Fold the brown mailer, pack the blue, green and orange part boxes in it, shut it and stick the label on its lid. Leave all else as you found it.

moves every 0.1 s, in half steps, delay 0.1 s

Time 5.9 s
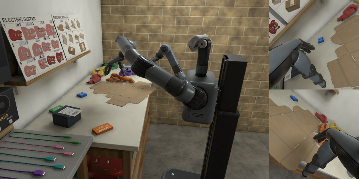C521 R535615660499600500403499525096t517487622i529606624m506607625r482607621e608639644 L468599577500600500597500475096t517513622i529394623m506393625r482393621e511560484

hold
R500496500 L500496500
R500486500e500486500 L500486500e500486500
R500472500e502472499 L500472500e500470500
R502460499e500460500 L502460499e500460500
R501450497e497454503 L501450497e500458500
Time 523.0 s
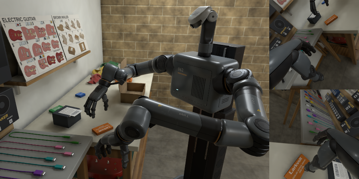C521 R456620480500600500438500422078t516500623i528594625m506594624r483594621e502593582 L487620391500600500576500435073t517498624i528409624m506409624r483408621e592582374

hold
R500494500e500494500 L500494500e500494500
R500480500e500480500 L500480500e500480500
R500464500e500464500 L500464500e500464500
R500452500e497456499 L500452500e500456500
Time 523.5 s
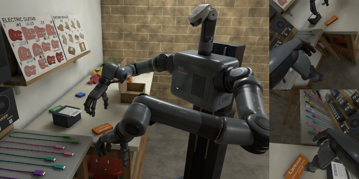C521 R456615480500600500438500422078t516500623i528594625m506594624r483594621e502589582 L487616391500600500576500435073t517498624i528409624m506409624r483408621e592577374

R503448501e497456499 L503448501e500456500
R500452500e498458501 L500452500e500458500
R500460500e500460500 L500460500e500460500
R500464500e502462499 L500464500e500462500
R500472500e504464501 L500472500e501464502
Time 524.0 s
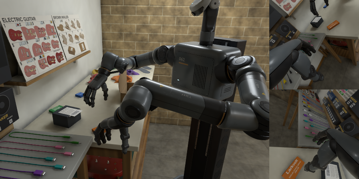C521 R456602480500600500438500422078t516500623i528594625m506594624r483594621e501577582 L487603391500600500576500435073t517498624i528409624m506409624r483408621e592566374

R500486500e503478501 L500486500e500478500
hold
hold
hold
hold
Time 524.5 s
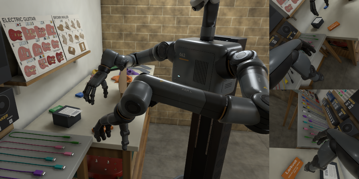C521 R456601480500600500438500422078t516500623i528594625m506594624r483594621e502574582 L487602391500600500576500435073t517498624i528409624m506409624r483408621e592563374

R457500516498516501500t500503500i500498500m500497500r500497500 L491512541500502500500t500502500i500497500m500497500r500498500
R413500529496532499500t500504500m500499500r500495500 L481526583t500508500i501492500m500492500r499492500
R398502535495536498500t501516501i499492501m500495501 L474532599500504500500t500509500i501491500m500490500r499491500
R396504535496536499500t500502500i500497500m500497500 L474530599m500493500
R397504533496536499500t501512500i500493500m500495500 L477530595500502500500
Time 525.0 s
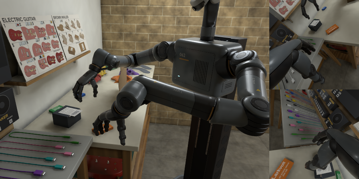C521 R435601487501600497420498440063t517510624i527588625m506590625r484590621e499575579 L482608411500600500574500433091t516507624i528400624m506400625r483400621e586567377

R401500531496536499500t500494500i500501500m500499500 L479530595500504500500
R401500531496536501500t500495500i500502500m500501500 L479530595
R400502534496536501500 L477530595501504502500
R405508538496538501500m500501500 L475532596e456514533
R414514544496538501500 L477532595500504500500
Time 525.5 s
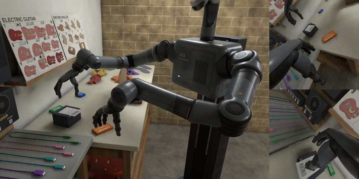C521 R408602496500600492404498472069t517504624i527589625m506590624r484589621e493576571 L476617437500600500572500431092t517507624i529400624m506399625r483399621e574573385

R427526552496536501500 L479530595
R439538560496536501500 L479530595501502502500
R448546569494536502500 L477530595501504502500
R457554575496536501500 L477530595
R457556577496538501500 L477530595501504502500
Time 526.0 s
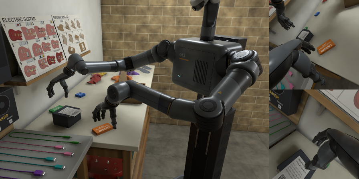C521 R391613514497599488400498506069t517504624i527590625m506590625r484589621e493580567 L469626464501600500570500429092t517507624i529400624m506399625r483399621e561577400

R459556574496538499500e501510491 L477530595
R459554574496536499500 L477530595500502500500
R459554574496536501500 L479528588500504500500
R459556574496536501500 L489518553
R461552569498534501500 L497504516
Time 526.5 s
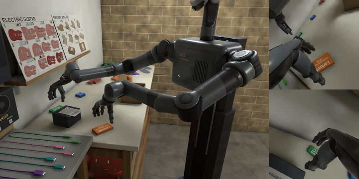C521 R379628535493599484408500540069t517504624i527590625m506590625r484589621e491583562 L464633487501600500568499426092t517507624i529400624m506399625r483399621e552579417

R477528538500520500500
R493506509 L501498496501500502500
R500498500501502502500 L501500497
hold
hold
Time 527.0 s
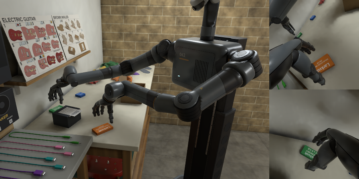C521 R376632540492598485413500549069t517504624i527590625m506590625r484589621e490583559 L464633487500600500568500426092t517507624i529400624m506399625r483399621e552580417

R500500500
hold
R499498498
R499498498 L499498498
L499500498
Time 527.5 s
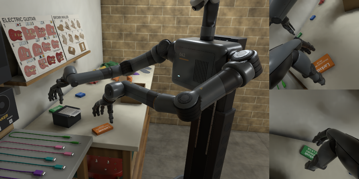C521 R376632540492598485413500549069t517504624i527590625m506590625r484589621e490583559 L464633487500600500568500426092t517507624i529400624m506399625r483399621e552579417

hold
hold
hold
R486518507t500504500i500497500m500495500r500495500 L493520505t500495500i499507500m500505500r501506500
R473538514500502500500 L482542509
R471546515i500496500m500495500r500495500 L478552510500502500500i499506500m500505500
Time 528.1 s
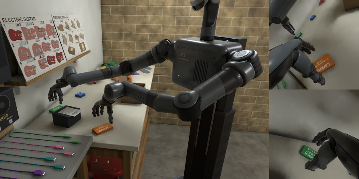C521 R374635541492598485413500549066t517506624i527588625m506587625r484587621e487583554 L463636487500600500568500426086t517505624i528404625m506401625r483402621e551580420

R474548511t500503500i500497500m500495500r500495500 L483552511t500496500i499506500m500505500r501506500e487496530
R486550507t500503500i500496500m500495500r500495500 L491552505t500496500i499506500m500505500e488490519
R496546501t500503500i500496500m500495500r500495500 L498548501t500496500i499506500m500505500r501506500e491494516
R500528500t500503500i500496500m500495500r500495500 L502530499t500496500i499506500m500505500r500505500e497498510
Rt500503500i500496500m500495500r500495500 Lt500496500i499506500m500505500r500505500
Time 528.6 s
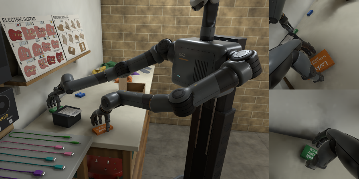C521 R369648543492598484413501550055t517510624i527583625m506580625r484580621e483581541 L459650489500600500567500426071t517498624i527413624m506409625r484411621e549579426

Rt500504500i500495500m500495500r500495500 Lt500496500i499506500m500505500r500505500
Rt500504500i500495500m500495500r500495500 Lt500496500i499505500m500505500r500505500
Rt500504500i500495500m500495500r500495500 Lt500496500i500505500m500505500r500505500
Rt500504500i499494500m500495500r500495500 Lt500496500i500505500m500505500r500505500
Rt500500499i499494500m500499500r500495500 Lt500496500i500501500m500505500r500505500
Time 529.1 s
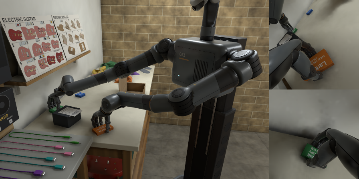C521 R369648543492598485413500550043t517514624i526576625m506573625r485572621e483581540 L459650489500600500567500426058t517493624i527420625m506417625r484418621e549579426

Ri499494500m500501500r500501500 Lt500501500i500499500m500505500r500505500
Rr500501500 Lm500505500r500500501
Rt500509499i500497499m500497499r500499500 Lm500505500r500499500
Rt501515499i500495498m500495499 Lt500495500i500502500m500499500r500501500
Rt501520498i499492498m500494499 Lt500488500i500506500m500501500
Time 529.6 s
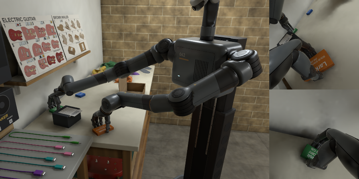C521 R369648543491598485413500550041t517514623i526571625m506572624r485571621e483581540 L459650489500600500567500426057t517495624i527420625m506422625r485421621e549579426

R508488497t501517498m500495499r500497499 L500482500t501482499i499509499m500502499e494486489
R520462497t501517498i499490498m500494499e527526565 L500454500500502500500t501483499m500505499r500503500e487464477
R528438501e533522573 L503432501t501483499i499510499m500507499e487458471
R541430496500494500500 L493420498500498500500e488460479
R562432484502480499500 L476410494500494500500
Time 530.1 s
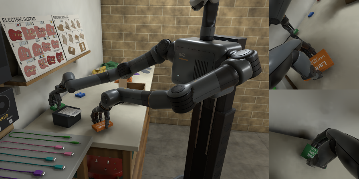C521 R373639543491599485413500549039t517516624i526571625m506571625r485571621e490586556 L459640489500600500567500425053t517491624i526422625m506422625r485422621e546571421

R575432477502470499500 L458410490500490500500
R575434477504464499500 L442418487499486498500
R572436476504462499500 L436422482500484500500e474442535
R570438475504462499500 L437420478500482500500
R572436474504462499500 L459422462500480500500
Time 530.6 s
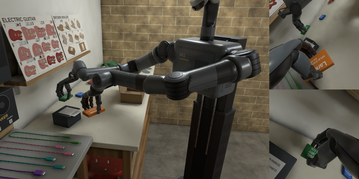C521 R393621537494599487402497521039t517515624i526571625m506571625r485571621e503584578 L445616485500600500575500434053t517492624i526422625m506422625r485422621e540557428

R572434474504460499500 L492428443501476502500
R573434474504462499500 L522436424501474502500
R573432472504462499500 L543448419500476500500
R573434472504462499500 L551454418500476500500
R572436474504462499500 L552456420500478500500e550480410
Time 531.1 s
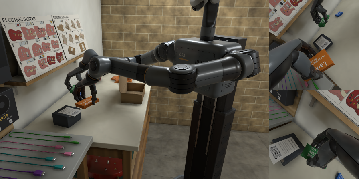C521 R413603529497600491401496485039t517515624i526571625m506571625r485571621e512577589 L447599467500600500588500453053t517492624i526422625m506422625r485422621e547551407

R570436477504462499500 L553458422500478500500e552478420
R570434477504462499500 L553458422499476498500e555478429
R572434474504462499500 L553456422501476497500
R572434474506462498500 L552454420501478497500
R570434475506462498500 L552456420499478498500
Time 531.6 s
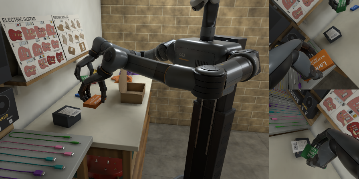C521 R433585523499600495413497451039t517515624i526571625m506571625r485571621e516573594 L462586445499600500597501474053t517492624i526422625m506422625r485422621e563546387

R570436475504460499500 L552458420499478498500
R572436474504460499500 L552458420499476498500
R572434474504462499500 L552456420499476498500e562472465
R551450482502472499500 L552456420499478498500
R523478492 L552456420499478498500
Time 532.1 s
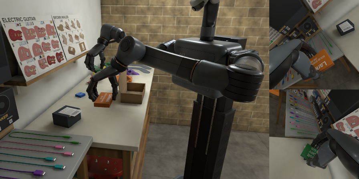C521 R452568516499600500435499424039t517515624i526571625m506571625r485571621e514571593 L476574423499600500600501497053t517492624i526422625m506422625r485422621e581540376

L553456422499476498500
L553460424501478497500
L560468423501480497500
L571478426499482498500e586478486
L579492431500484500500
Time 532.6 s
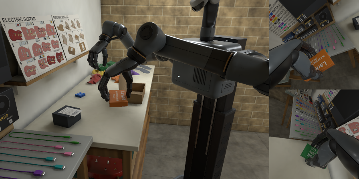C521 R453567516500600499437500422039t517515624i526571625m506571625r485571621e514571593 L491564401500600500598500518053t517492624i526422625m506422625r485422621e601535371

L584502438500488500500
L585508442499490498500
L585508442499490498500
L586510444499490498500
L586510444499490498500
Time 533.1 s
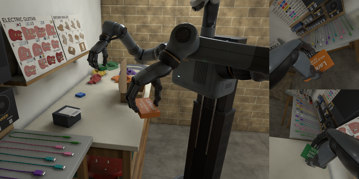C521 R454567515500600499437500422039t517515624i526571625m506571625r485571621e514571593 L515565384499600500596501529053t517492624i526422625m506422625r485422621e630530374

L586510444502490499500
L586510444502490499500
L564506458
L526502482499496498500
hold
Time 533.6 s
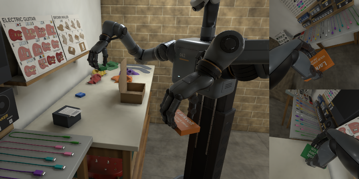C521 R454567516500600499437499422039t517515624i526571625m506571625r485571621e513571593 L536567371499600500593501536053t517492624i526422625m506422625r485422621e649521385

L496500499
hold
hold
L504498501
R503498501 L505498502
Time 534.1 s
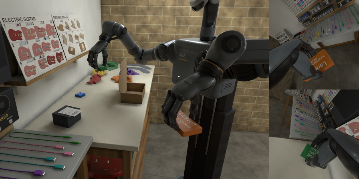C521 R454567516500600499437500422039t517515624i526571625m506571625r485571621e514571593 L535567371500600500593500537053t517492624i526422625m506422625r485422621e649521385

R503498501
hold
R500500500
L500500500
hold
B500500497
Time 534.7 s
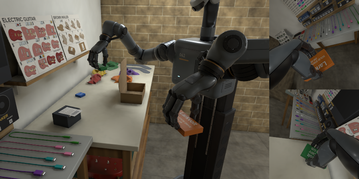C521 R454567516500600499437500422039t517515624i526571625m506571625r485571621e514571593 L536567371500600500593500537053t517492624i526422625m506422625r485422621e649521385

Rt502518497i499491498m500494497r500498500 B500500492
B500500485
B500500479
L499498503 B500500473
R501500502 L499498503500502500500 B500500468
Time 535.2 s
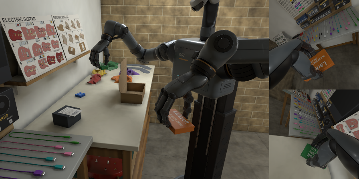C521 R455567524500600499433500426039t518515624i526571625m506571624r485570621e519571598 L528567375500600500595500531053t517492624i526422625m506422625r485422621e642521382

R501500502 B500500464
B500500460
R501498502 L500500500 B500500455
B500500449
R501500502 B500500445
